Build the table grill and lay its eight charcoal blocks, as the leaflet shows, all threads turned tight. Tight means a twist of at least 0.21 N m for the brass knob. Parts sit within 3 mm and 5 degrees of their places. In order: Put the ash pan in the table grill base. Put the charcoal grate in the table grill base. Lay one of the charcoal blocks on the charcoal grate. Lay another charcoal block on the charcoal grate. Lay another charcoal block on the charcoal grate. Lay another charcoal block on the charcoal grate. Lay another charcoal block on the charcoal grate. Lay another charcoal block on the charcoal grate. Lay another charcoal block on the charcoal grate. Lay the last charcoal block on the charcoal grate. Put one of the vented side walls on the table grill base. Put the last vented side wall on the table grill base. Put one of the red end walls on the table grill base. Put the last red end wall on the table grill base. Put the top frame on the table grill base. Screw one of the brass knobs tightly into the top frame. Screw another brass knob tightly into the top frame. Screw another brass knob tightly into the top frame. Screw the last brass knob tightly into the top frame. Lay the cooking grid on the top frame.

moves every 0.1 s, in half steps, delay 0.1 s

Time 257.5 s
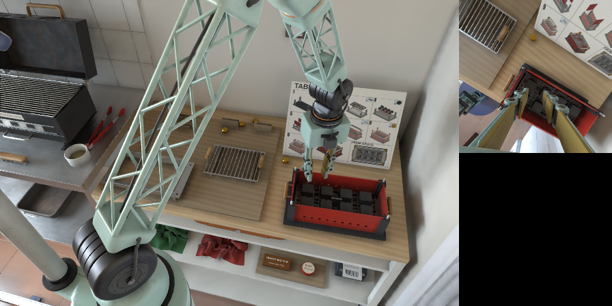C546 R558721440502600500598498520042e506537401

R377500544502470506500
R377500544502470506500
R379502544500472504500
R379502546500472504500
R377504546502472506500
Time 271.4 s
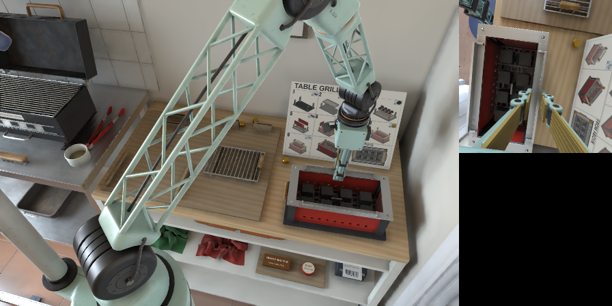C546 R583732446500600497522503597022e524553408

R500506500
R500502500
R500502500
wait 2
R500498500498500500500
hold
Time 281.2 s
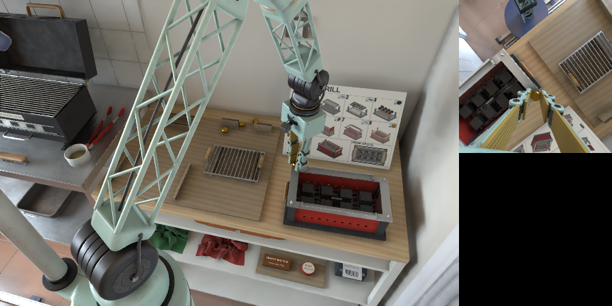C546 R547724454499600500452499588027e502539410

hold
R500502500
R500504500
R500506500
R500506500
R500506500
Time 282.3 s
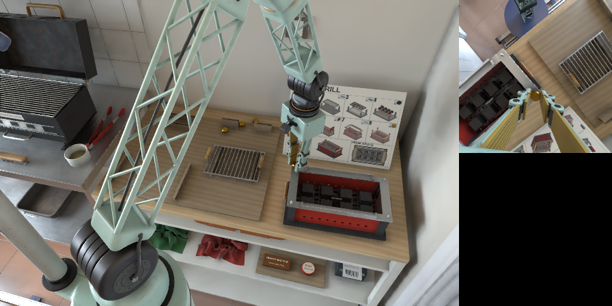C546 R547724454499600500452499588027e502540411

hold
hold
hold
R500502500
hold
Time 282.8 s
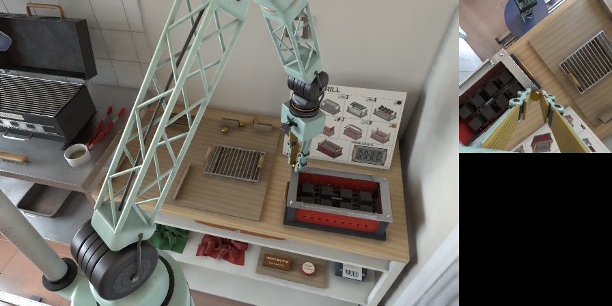C546 R547725454499600500452499588027e502540411

R500504500
R500504500
R500506502
hold
R500504502
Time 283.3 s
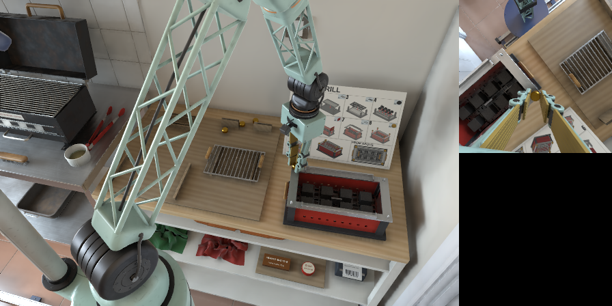C546 R547726454499600500452500588027e503540411

R500504500
R500504502
hold
hold
R500504500
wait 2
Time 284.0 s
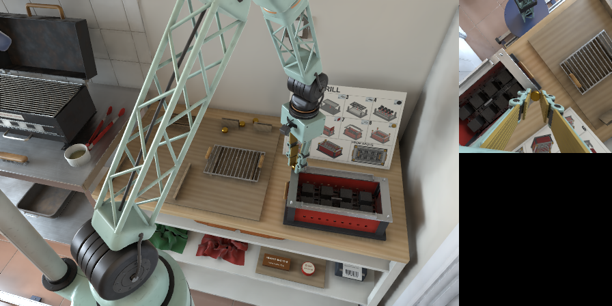C546 R547726454499600500452500588027e503541412

hold
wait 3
R502506502
R502504500
R500504498
hold
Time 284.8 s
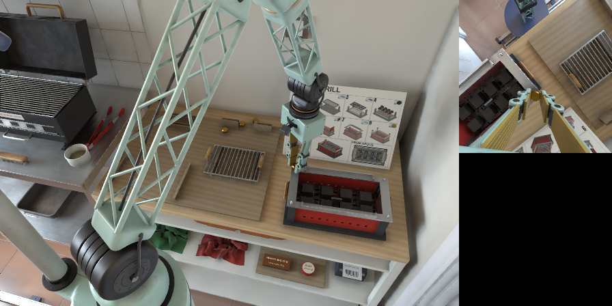C546 R547726454499600500452499588027e503541411

R498504500
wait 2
R498504502
hold
R498504504
R500504504
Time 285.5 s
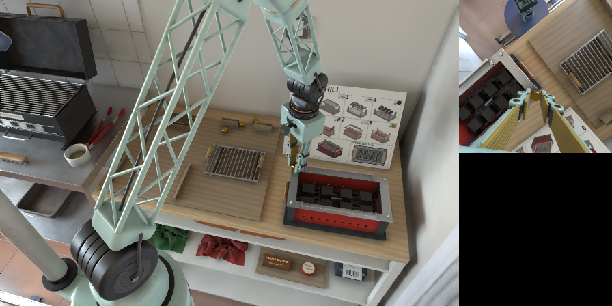C546 R547726454500600500452500588027e503540412

R502504504
hold
R504504504
hold
R504504502
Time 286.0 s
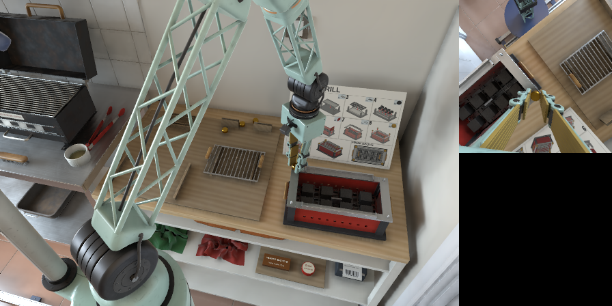C546 R547726454499600500452500588027e503541412

R502504500
R502504498
R500504496
R498504496
hold
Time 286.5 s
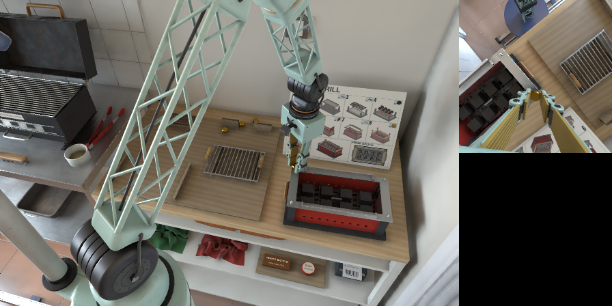C546 R547726454500600500452499588027e503540411

R496504498
hold
R498504498
R498504494
R496506494
R494504494
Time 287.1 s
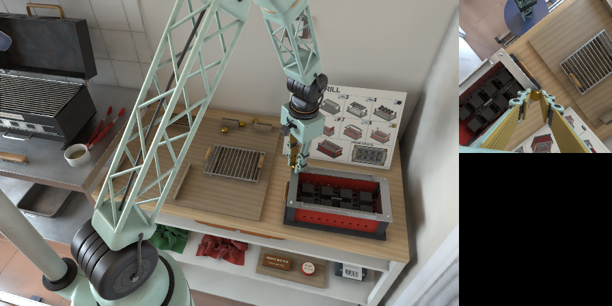C546 R547726454500600501452499588027e503540411

R500500500500500500500
hold
hold
hold
hold
R500500500500534500500
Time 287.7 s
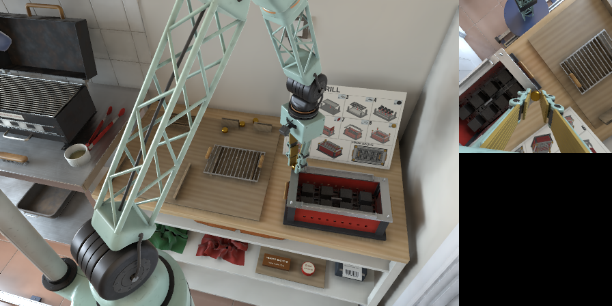C546 R547726454500600501452499588027e502540411

R500500500500566500500
R500500500500578500500
R500500500500580500500
R502500500500580500500
R502500500500580500500
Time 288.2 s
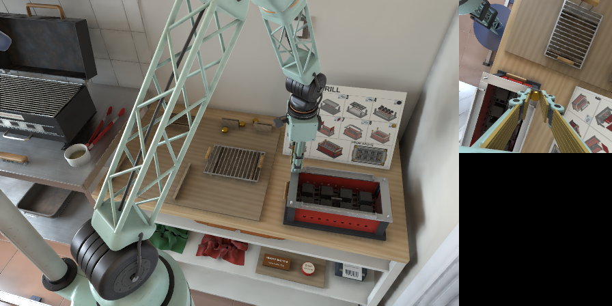C546 R547726454501600500511500599027e502540412

R502500500500580500500
R502500500500580500500
R502500498500580500500
R502500498500580500500
R502500498500580500500
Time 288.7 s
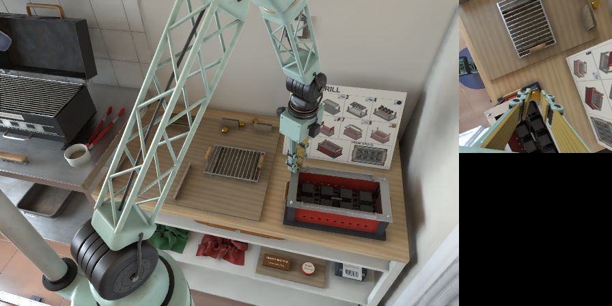C546 R547726454501600500576500565027e502540412

R502500498500580500500
R500500498498582500500
R500500498498582500500
R500500498500582500500
R500500496500582500500
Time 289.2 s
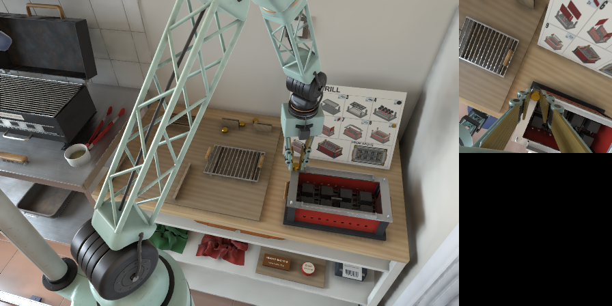C546 R547726454500600499600500495027e502541412

R500500496500584500500
R500500496498584500500
R500500496500582500500
R500500496500582500500
R500500496500584500500
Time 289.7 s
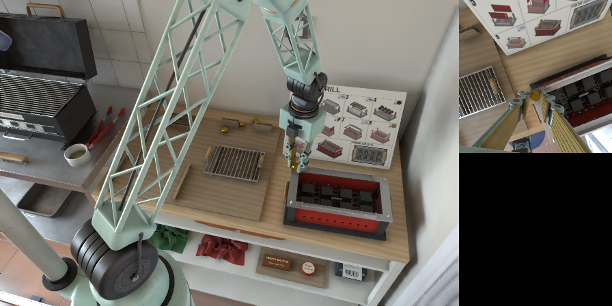C546 R547726454500600500568500426027e503541412

R498500498498584502500
R498500498500582502500
R498500498500582500500
R498500496500582500500
R498500498500584500500
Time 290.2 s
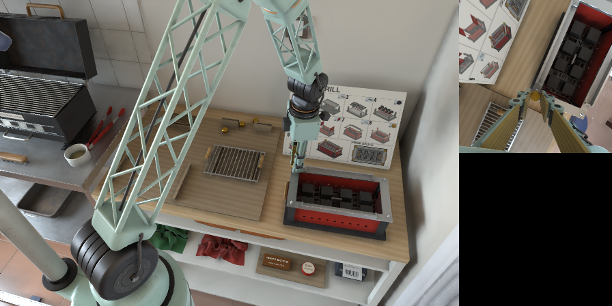C546 R547726454500600500496500400027e503541412

R498500498500584502500
R498500498500582500500
R498500498500582500500
R498500498500582500500
R498500498500584500500
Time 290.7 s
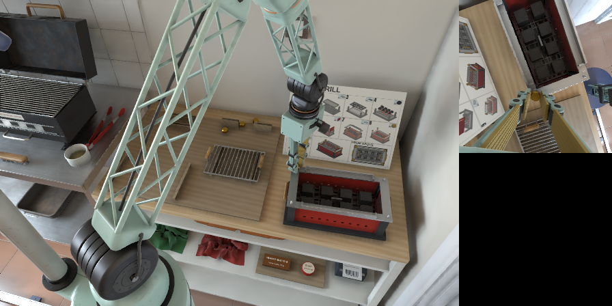C546 R547726454500600500427500431027e503541412

R498500500500584500500
R498500500500582500500
R498500500500582500500
R498500500500582500500
R498500500500582500500
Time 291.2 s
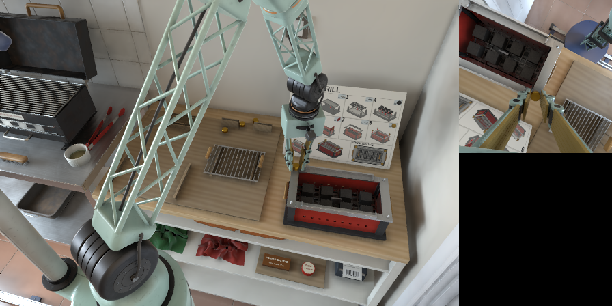C546 R547726454500600500400500502027e503541412

R500500500500578500500
R500500500500558500500
R500500500500536500510
R500500500500516500508
hold
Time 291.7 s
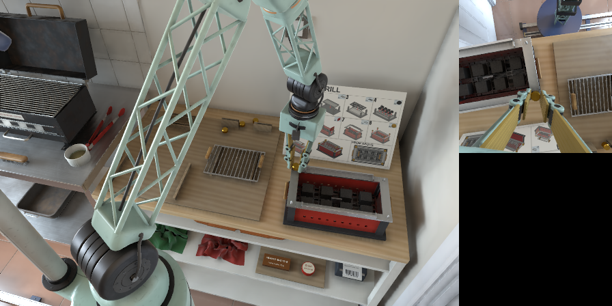C546 R547726454500600500415500552027e503541412

R500500500500500500500
hold
hold
R500500500500490500500
R500500500500460500500
R500500500500430500500
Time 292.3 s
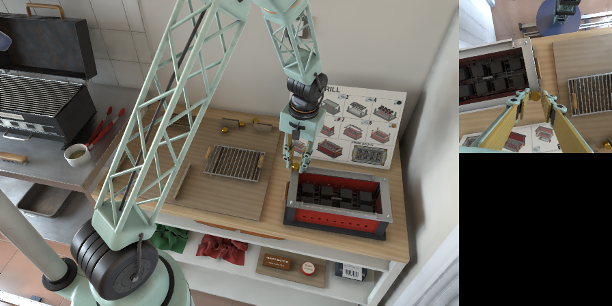C546 R547726454500600500414500551035e503541412

R500500500500418500500
R500500500500416500500
R500500500500416500500
R500500500500418500500
R500500500500418500500
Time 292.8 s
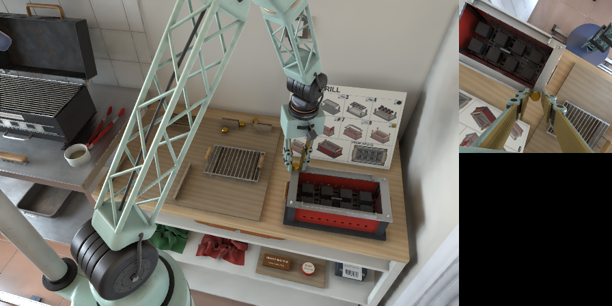C546 R547726454500600500402500481035e503541412

R500500500500418502500
R500500500500418502500
R502500500500418500500
R500500500500416500500
R500500500500418500500
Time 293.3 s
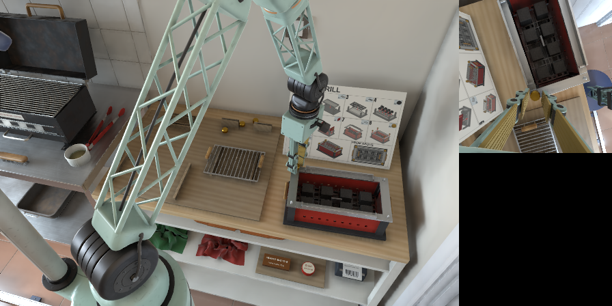C546 R547726454500600500443500418035e503541412

R500500500500418500500
R500500500500418500500
R500500500500416500500
R500500500500418500500
R500500500500418500500
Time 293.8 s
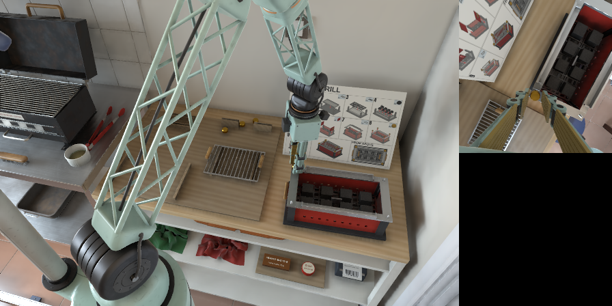C546 R547726454500600500517500401035e503541412

R500500500500418500500
R500500500500418500500
R500500500500418500500
R500500500500418502500
R500500500500418502500
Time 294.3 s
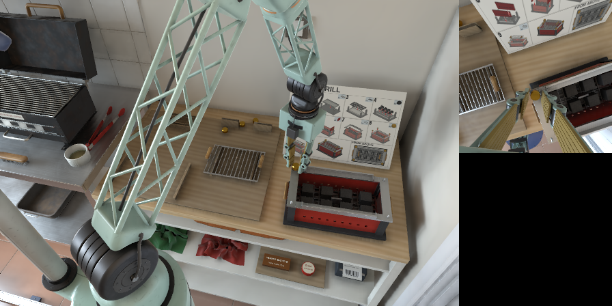C546 R547726454500600500581500441035e503541412

R500500500500418500500
R500500500500418500500
R500500500500416500500
R500500500500416500500
R498500500502418500500
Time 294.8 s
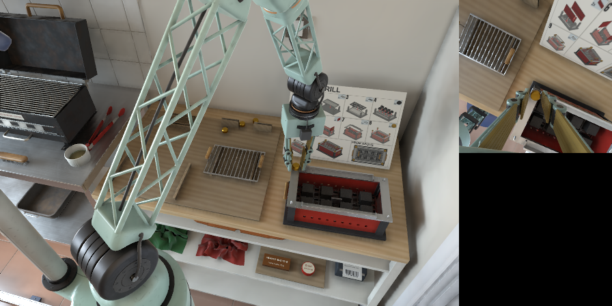C546 R547726454500600499599500515035e503541412

R500500500500418500500
R500500500500418500500
R500500502500418500500
R500500500500420500500
R500500500500418500500
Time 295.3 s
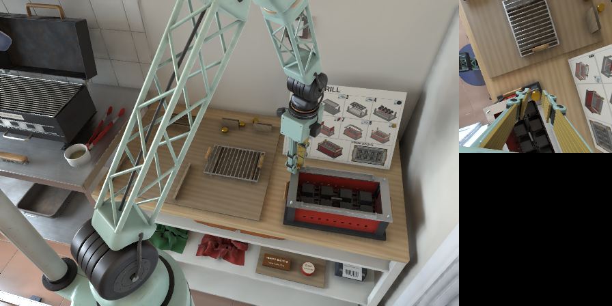C546 R547726454500600500561500580035e503541412

R500500500500418500500
R500500500500418500500
R500500500500418500500
R500500500500418500500
R500500500500434502500
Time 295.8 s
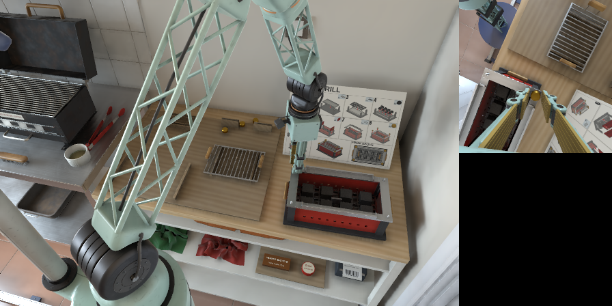C546 R547726454500600500488501599035e503541412

R500500500500456502500
R502500500500476500500
hold
hold
R500500500500502500465
